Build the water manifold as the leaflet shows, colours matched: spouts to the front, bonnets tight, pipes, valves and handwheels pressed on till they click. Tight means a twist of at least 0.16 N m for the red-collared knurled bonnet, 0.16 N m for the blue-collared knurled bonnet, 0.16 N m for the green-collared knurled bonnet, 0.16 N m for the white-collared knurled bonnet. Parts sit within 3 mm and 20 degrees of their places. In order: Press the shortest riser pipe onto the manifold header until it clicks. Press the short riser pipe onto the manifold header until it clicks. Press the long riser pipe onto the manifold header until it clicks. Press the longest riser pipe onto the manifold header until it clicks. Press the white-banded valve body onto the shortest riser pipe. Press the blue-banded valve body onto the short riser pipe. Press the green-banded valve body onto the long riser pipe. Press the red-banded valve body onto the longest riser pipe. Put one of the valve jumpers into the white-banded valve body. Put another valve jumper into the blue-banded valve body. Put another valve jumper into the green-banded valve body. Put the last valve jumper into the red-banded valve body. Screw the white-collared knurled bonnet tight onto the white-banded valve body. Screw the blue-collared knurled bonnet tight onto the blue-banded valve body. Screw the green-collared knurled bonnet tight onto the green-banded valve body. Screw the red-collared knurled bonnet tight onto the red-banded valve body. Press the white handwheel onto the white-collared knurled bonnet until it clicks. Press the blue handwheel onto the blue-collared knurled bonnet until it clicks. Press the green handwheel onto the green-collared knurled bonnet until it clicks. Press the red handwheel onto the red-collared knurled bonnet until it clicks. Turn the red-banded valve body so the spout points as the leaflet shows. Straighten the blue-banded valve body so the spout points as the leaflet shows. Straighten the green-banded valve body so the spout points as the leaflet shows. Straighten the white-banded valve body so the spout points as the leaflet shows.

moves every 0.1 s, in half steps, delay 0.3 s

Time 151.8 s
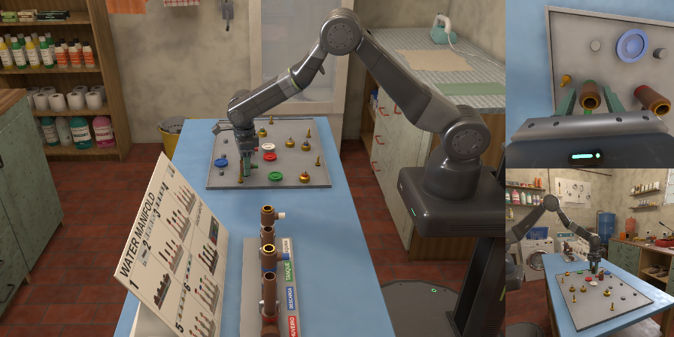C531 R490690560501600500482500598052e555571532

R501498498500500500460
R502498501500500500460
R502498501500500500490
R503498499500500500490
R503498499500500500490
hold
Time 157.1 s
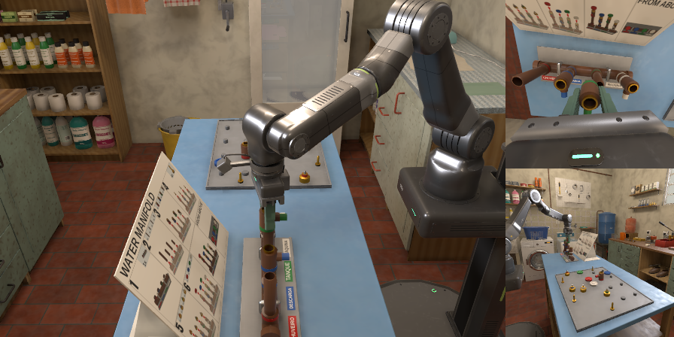C531 R505651442500600500481500598034e582555476

R501524503
R501522503
R503522503
R503522503
R502512501
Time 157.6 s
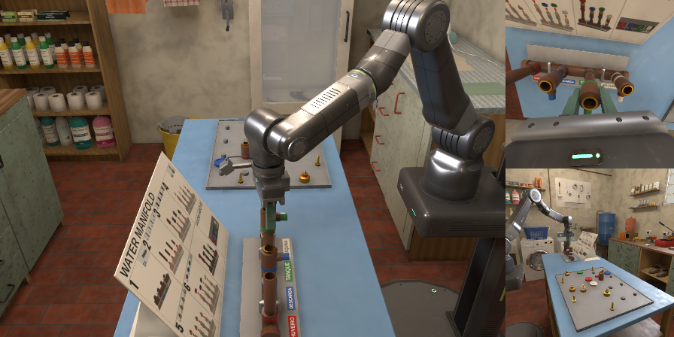C531 R505656447500600500481500598034e581554478

hold
hold
R502512501
R501518503
R501524503
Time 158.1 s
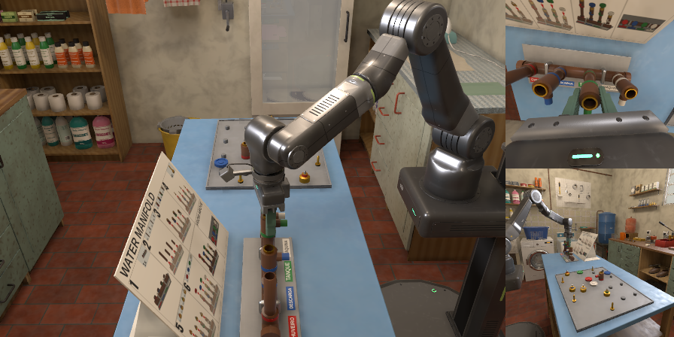C531 R505660447500600500481500598034e580556477

R501528503
R501528503
hold
R503526503
R503522503
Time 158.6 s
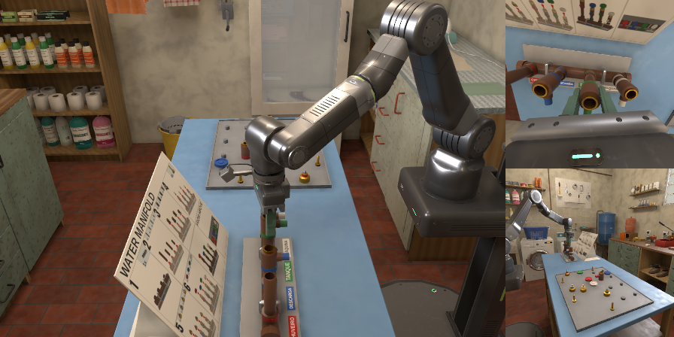C531 R505660447499600500481500598034e580556477

R503520503
R503516503
R503514503
R503512503
R503510503
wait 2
R503510503501502498518
hold
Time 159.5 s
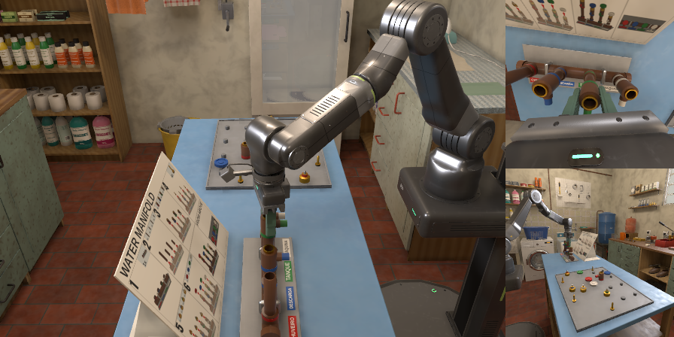C531 R505660447499600500481500598033e580556477

hold
hold
hold
R502500501
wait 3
R501480503
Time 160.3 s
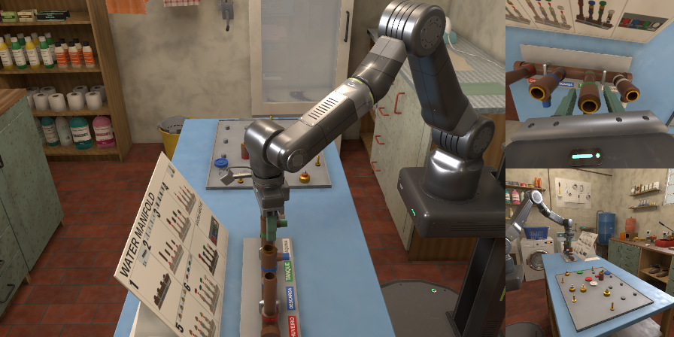C531 R505662447500600500482500598051e580556477

R501458503
R501440503
R503434503
R500434515
R499440534500502500500
R495462565500504500500
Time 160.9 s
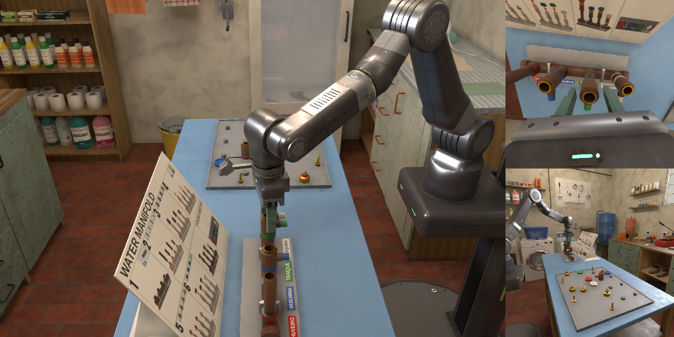C531 R505656447500600500482500598051e582554478

R492486592500504500500
R491506606500504500500
R491518606500504500500
R491524605500504500500
R493524605500504500500
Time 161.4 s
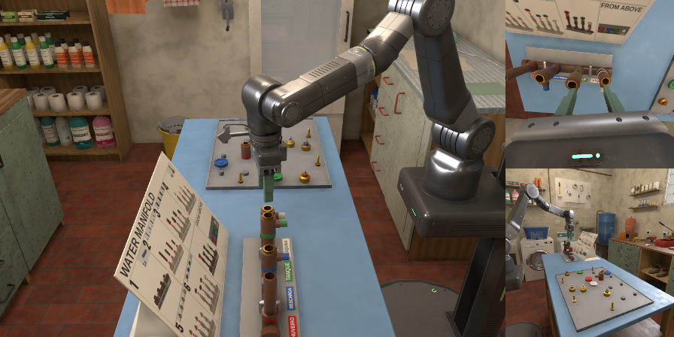C531 R504642460500600500484500599051e585548486

R493524607500504500500
R491524606502504501500
R490524604502504501500
R491524605500504500500
R491524605500504500500
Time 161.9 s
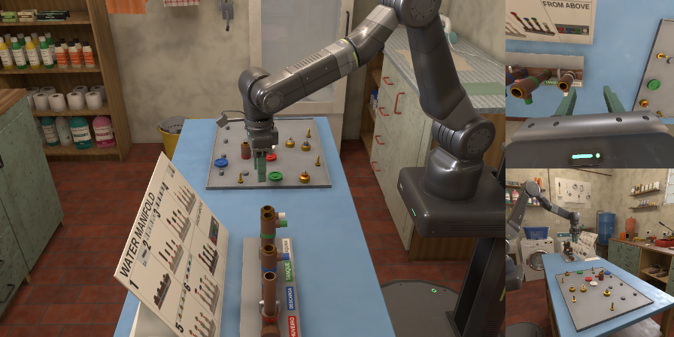C531 R501648488500600499488501599051e583547498

R491524605502504501500
R490524604502504501500
R491524605502504501500
R491524605500504500500
R492522603500504500500
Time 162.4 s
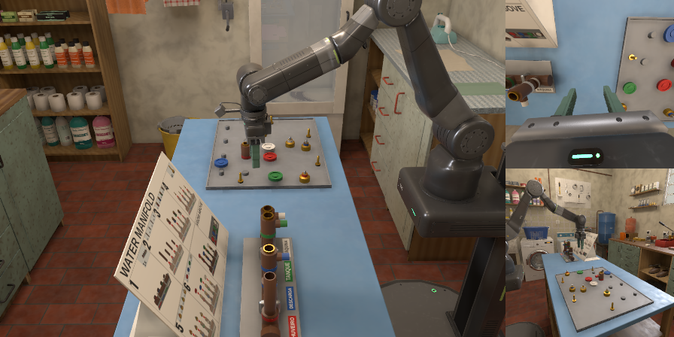C531 R498655516500600499492501600051e577549509

R490524602502506501500
R490524604
R490524604500504500500
R491524605500504500500
R492524603502504501500
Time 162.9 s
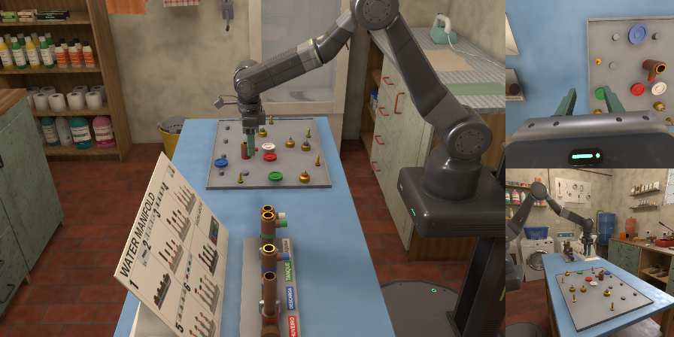C531 R495662544500600500496500600051e570554522

R492524603502504501500
R490526602502504501500
R491528596500504500500
R494524567500504500500
R497518538
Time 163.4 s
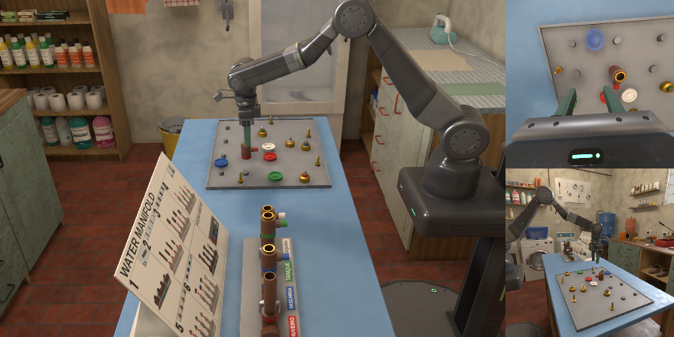C531 R492669573500600500499500600051e563563537

R499508513
hold
hold
hold
R503498499
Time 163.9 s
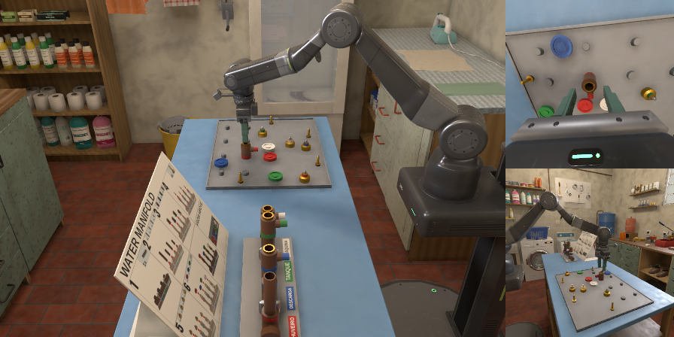C531 R490675589501600499502501600051e559571546

R503498497
R504498495
hold
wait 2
R501516498
R501538498
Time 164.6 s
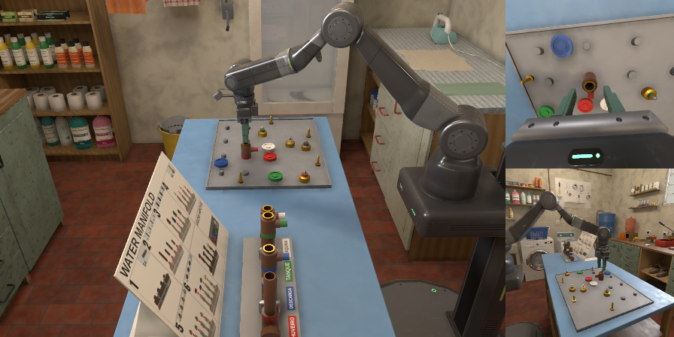C531 R491675588500600500502500600051e559571546

R501556498
R501560498
R502548496
R503528497
R503510499
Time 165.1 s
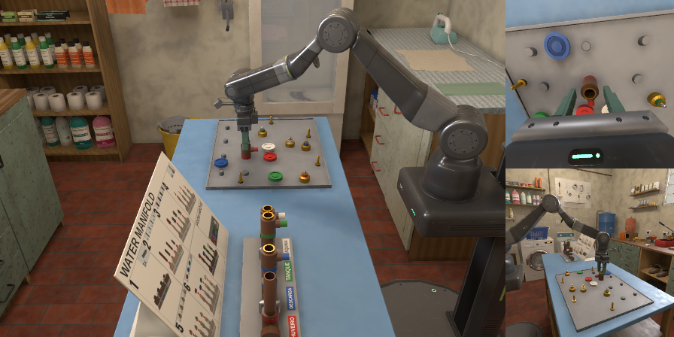C531 R491684588501600500502500600051e557574547

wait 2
R501498498500500500460
R501498498500500500460
R503498499502500501460
hold
R502498496500500500460
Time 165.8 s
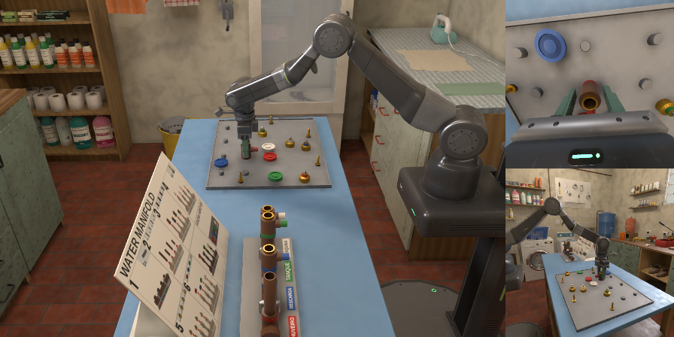C531 R490690588501600500502500600051e555578547

R501498498
hold
hold
hold
hold
hold
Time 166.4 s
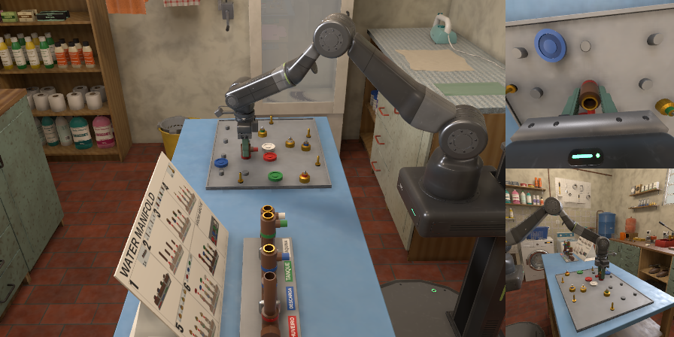C531 R491690588500600500502500600034e554578547

R503474499
R502450494
R502436484
R503440467
R505448435
R508460408
R509466395
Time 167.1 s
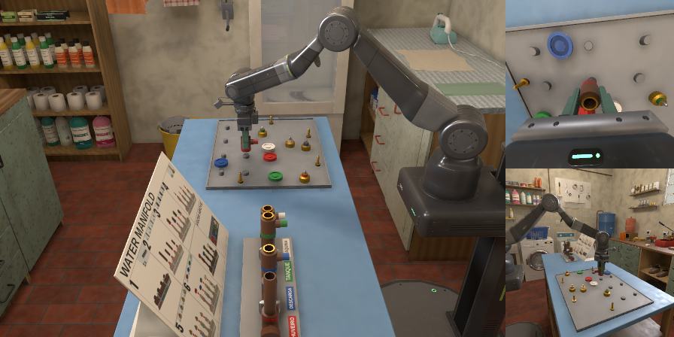C531 R491680586500600500502500600034e557573546

R509468394
R509470394
R509470395
R509468395
R510468396
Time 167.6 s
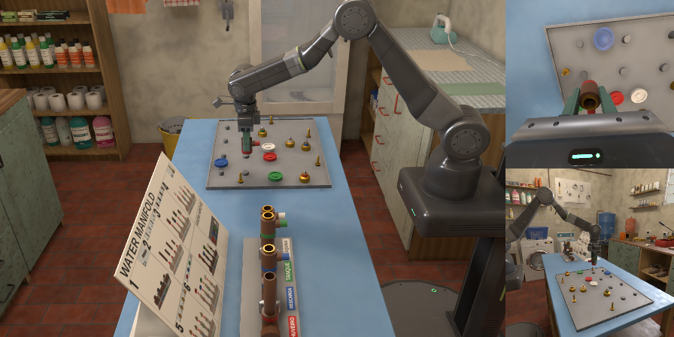C531 R492671564500600500502500600034e563562532

R510470396
R509470395
R509470395
R509468395
R508468397
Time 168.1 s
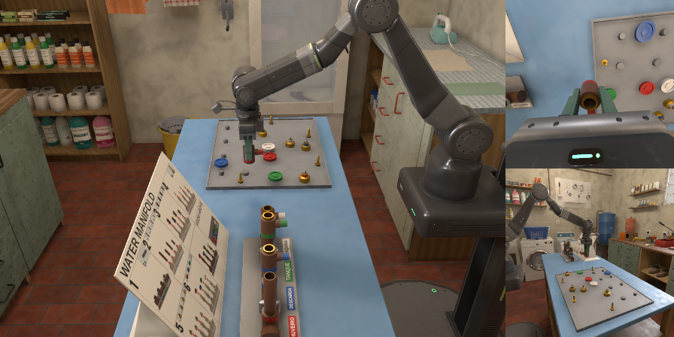C531 R494663533500600500502500600034e570554518

R510468398
R510470398
R509470395
R509470395
R508470397
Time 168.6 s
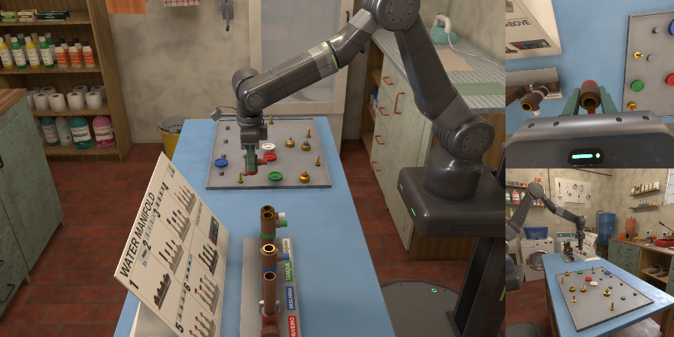C531 R496655505500600500502500600034e576550505

R510468398
R510470398
R510470398
R510470398
R509474395
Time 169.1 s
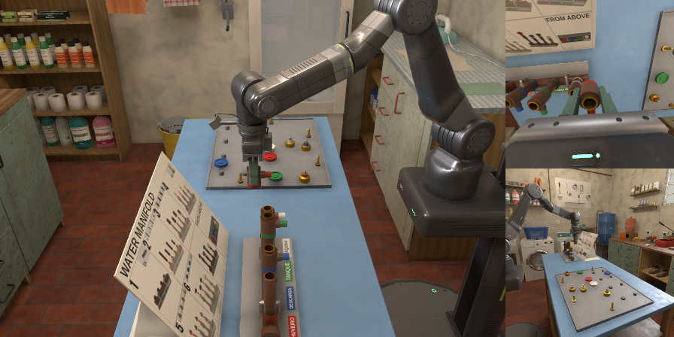C531 R498647477500600501502499600034e580550494

R509480395
R509488395
R510492396
R510496396
R509498395
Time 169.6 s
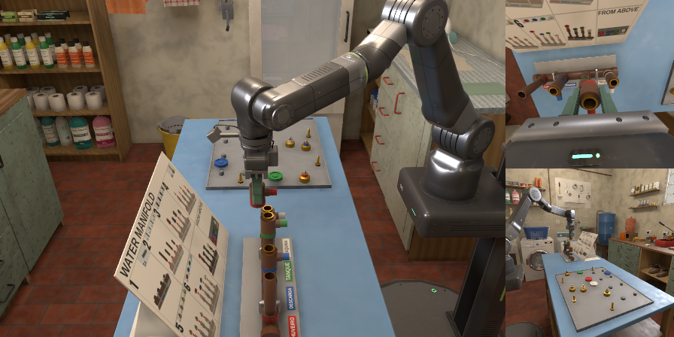C531 R500641448501600501502499600034e582553481

R509504395
R508512402
R507516430
R504516463
R503508488
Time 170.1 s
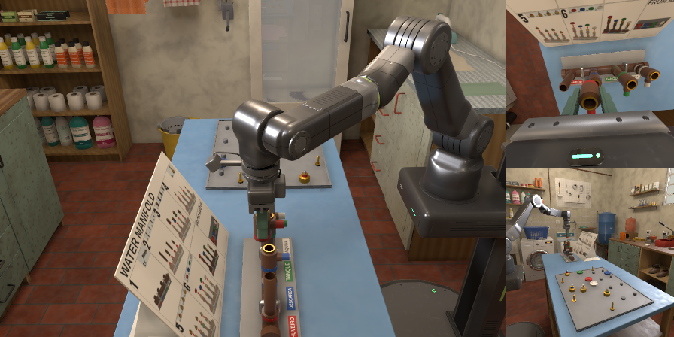C531 R502641419501600501502499600034e580562466

hold
hold
hold
hold
hold
R502498505
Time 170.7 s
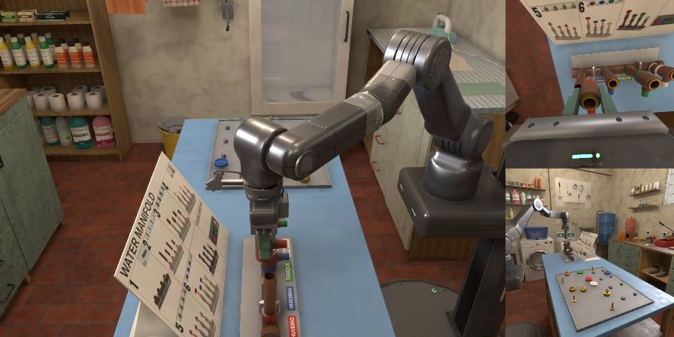C531 R502644411501600500502500600034e579567460

hold
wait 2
R507502488
R511506474
R514510467
R513510469
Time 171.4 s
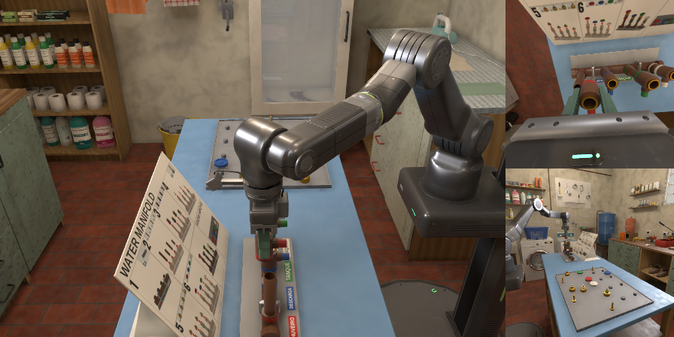C531 R502644412501600500502500600034e579567460

R509514482
R503520497
R501522503
R501522503
R504522502
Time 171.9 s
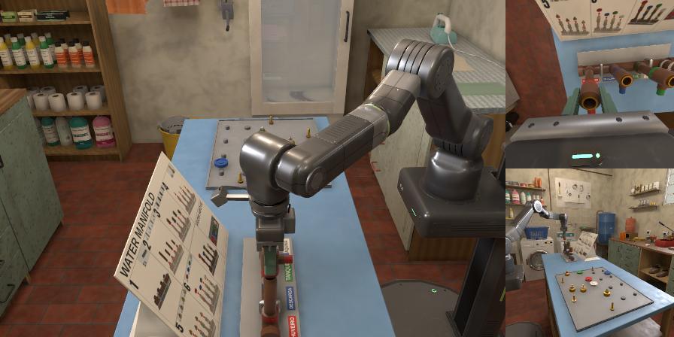C531 R505647404500600500502500600034e579571456

R503522503
R501512503
hold
hold
R501510503
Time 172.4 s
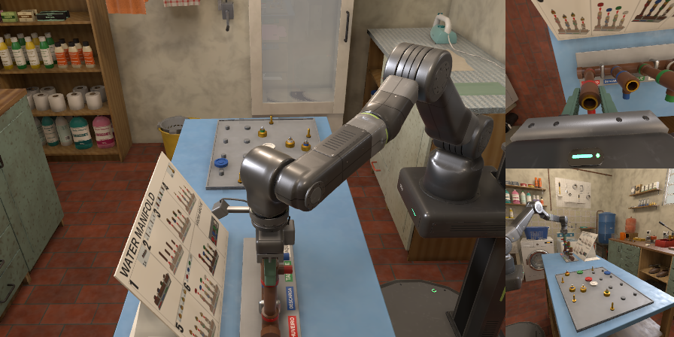C531 R505654404500600500502500600034e578572455

R501516503
R501522503
R501528503
hold
hold
R501524503
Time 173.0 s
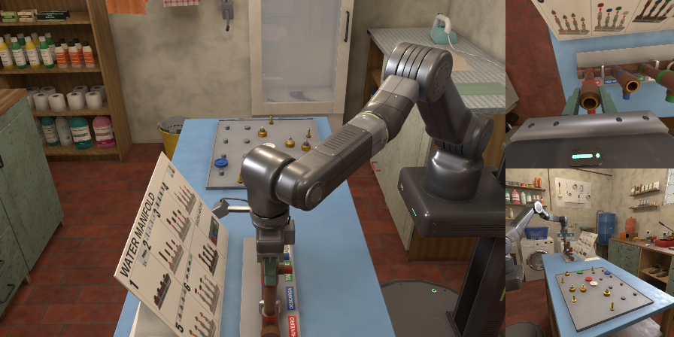C531 R504654404500600500502500600034e578572455

R501520503
R501518503
R501514503
R501512503
R503510503
R503508503
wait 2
R501508503500500500518
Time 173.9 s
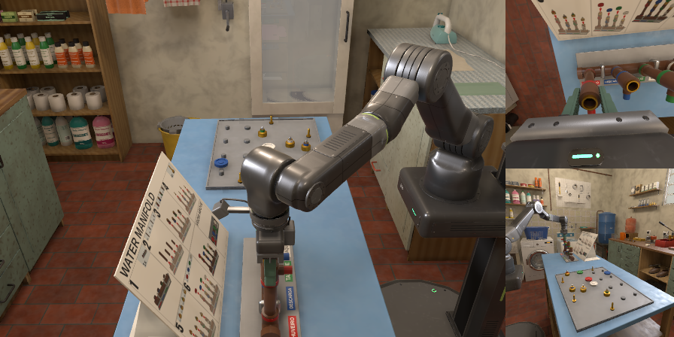C531 R504654404500600500502500600034e578572455

hold
hold
R501508503
hold
hold
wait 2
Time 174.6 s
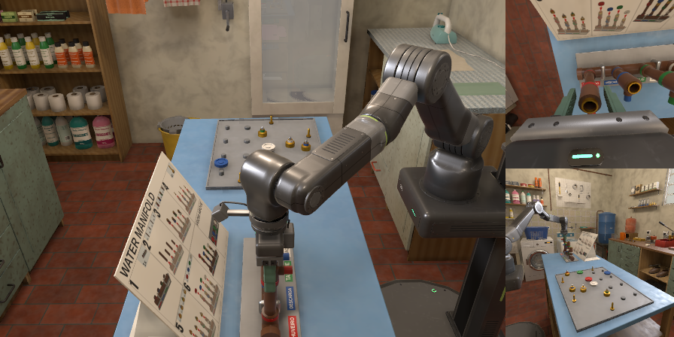C531 R504656404500600500502500600052e578573455

R503478503
R503458503
R502440501
R501434503500500500478
R499432517
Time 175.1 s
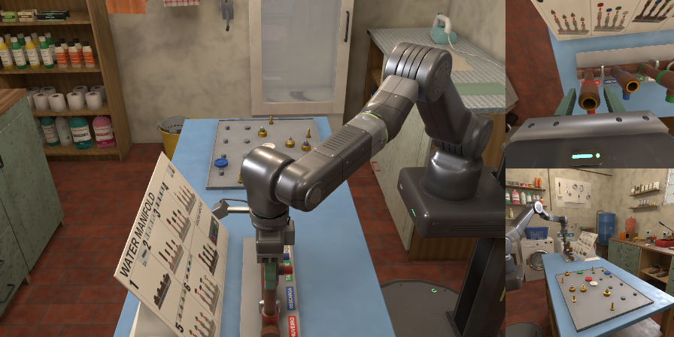C531 R504653404500600500502500600052e579572455

R497438538
R493460569
R491486596
R489506610
R489518610
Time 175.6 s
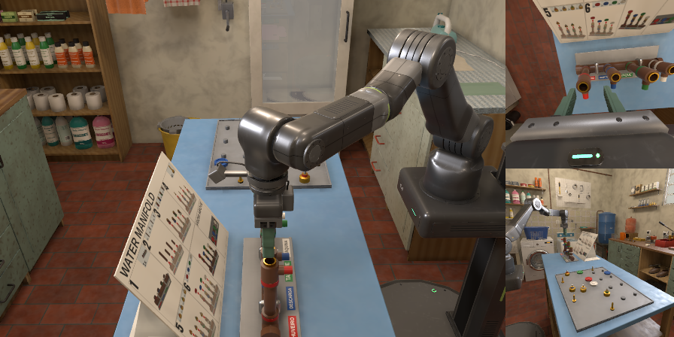C531 R504638408500600500502500600052e581567459

R489524610
R487524609
R487522609
R490524608
R490528608
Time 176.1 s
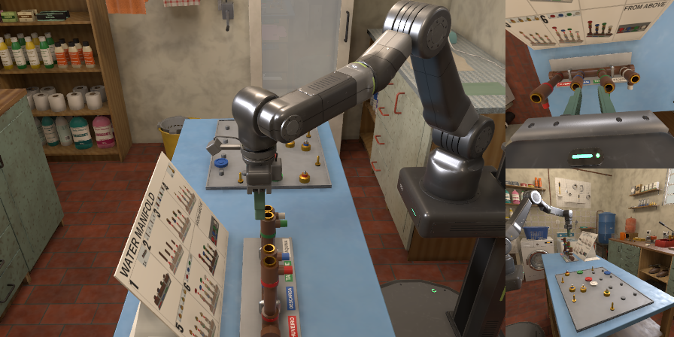C531 R500641438500600500502500600030e581556474

R488532608
R487536605
R489536606
R491536606
R489536606
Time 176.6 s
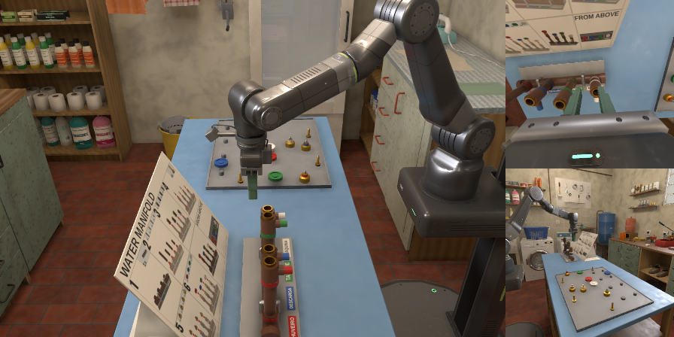C531 R496649467500600500502500600030e579552487

R487536605
R489536606
R490536604
R490538604
R489538606
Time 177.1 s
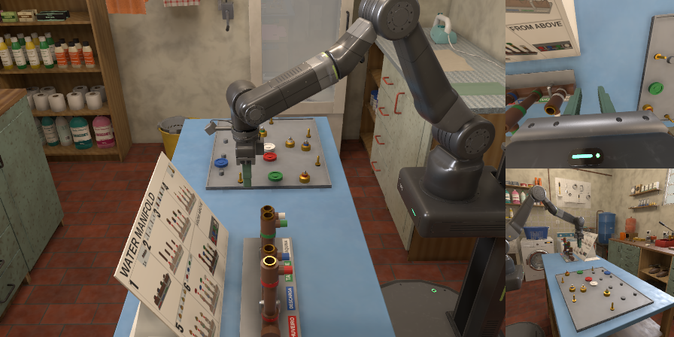C531 R493659496500600500502500600030e574553498

R489536606
R488536603
R488536603
R488538603
R490538598
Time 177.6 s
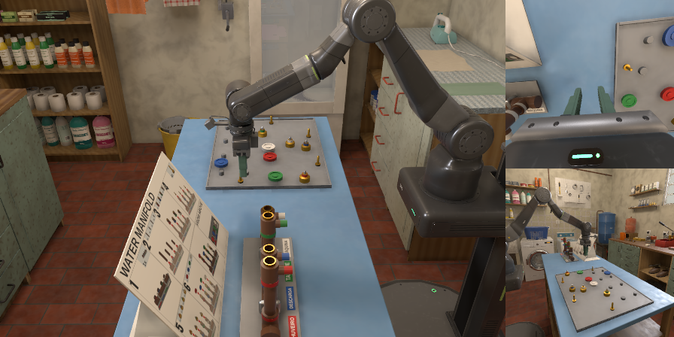C531 R489669524500600500502500600030e566558511

R494530571
R497520540
R498510514
hold
R503498499
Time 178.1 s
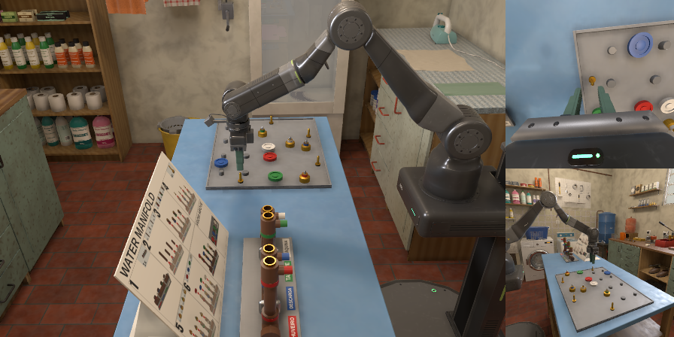C531 R487679547500600499502501600030e559566524

hold
hold
hold
R502498496
hold
hold
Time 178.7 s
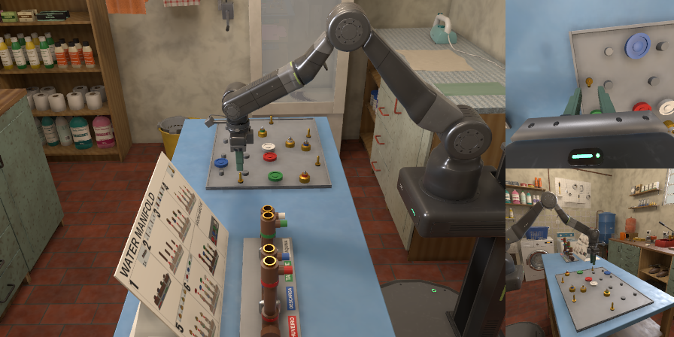C531 R486680549500600500502500600030e558567525

hold
R503518499
R503538499
R503540499
R500528500
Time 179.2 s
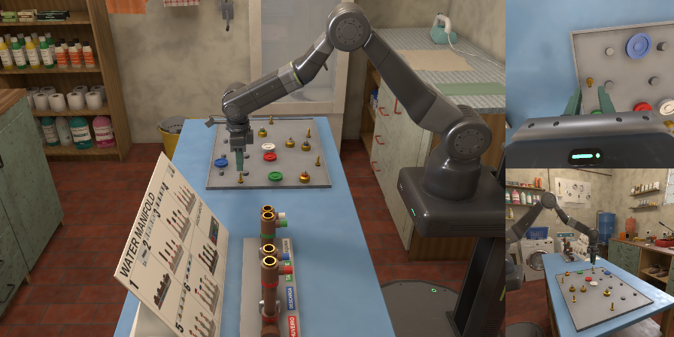C531 R486680548500600500502500600030e558567525

R503514499
hold
hold
R502498501500500500470
hold
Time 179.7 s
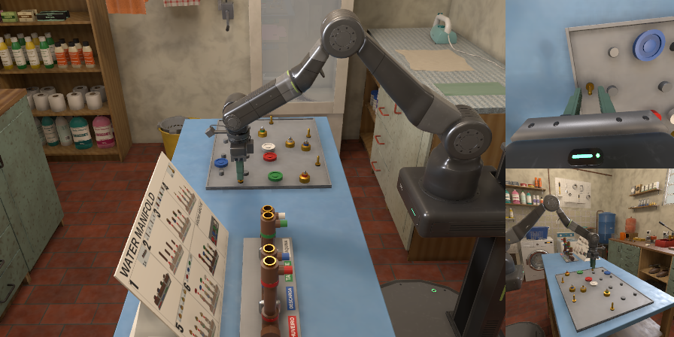C531 R486688548500600500502500600030e555571525

hold
hold
hold
hold
hold
hold
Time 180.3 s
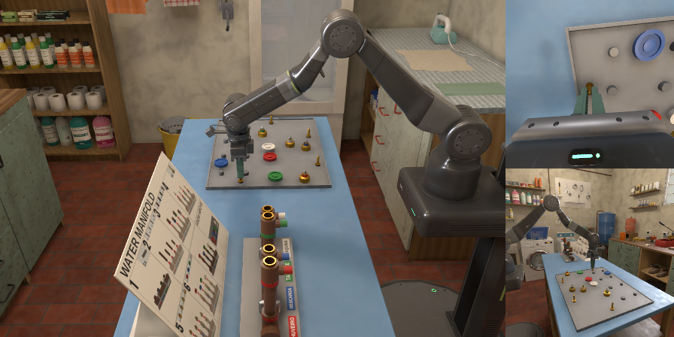C531 R486688548500600500502500600007e555571525

R501486498
R502472496
R505452487
R508440471
R514438441
R520446415
R520448404
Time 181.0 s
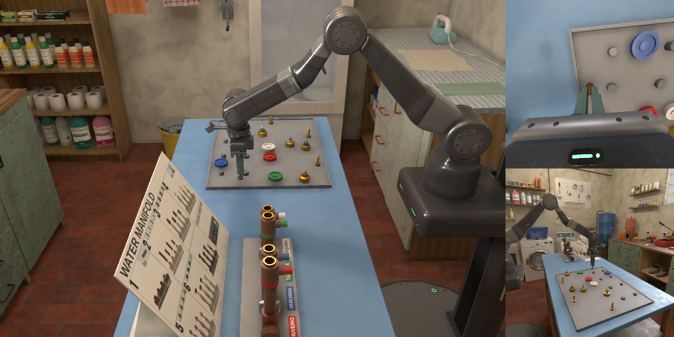C531 R486684548500600500502500600006e557568524

R521450403
R523450403
R523450403
R523450403
R523450403
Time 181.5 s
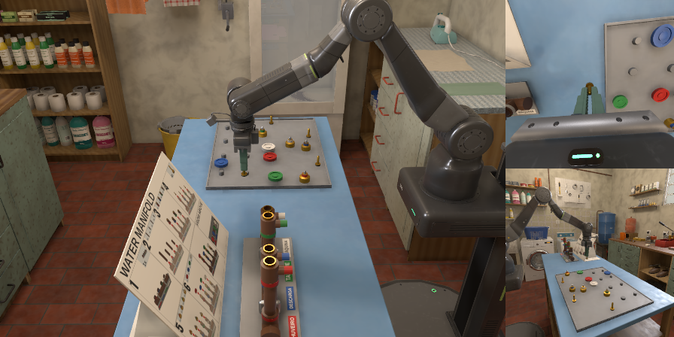C531 R491668526500600500502500600006e567557513

R521450403
R520448404
R522450405
R523454403
R523470401
